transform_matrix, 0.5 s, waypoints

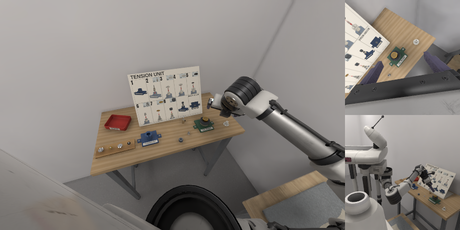R 685 -43 195, 59 3 -81, -3 -100 -5, 110. Base. Head 21 45. Camera 246 29 550, 66 25 -71, 36 -93 0
matrix: 0.807 -0.025 0.590 0.685 -0.050 -0.998 0.026 -0.043 0.588 -0.050 -0.807 0.195; gripper: 0.110
base: 0.000 0.000 0.000
head: 0.369 0.789

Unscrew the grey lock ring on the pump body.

matrix: 0.827 0.056 0.559 0.746 0.043 -0.998 0.036 0.028 0.561 -0.006 -0.828 0.133
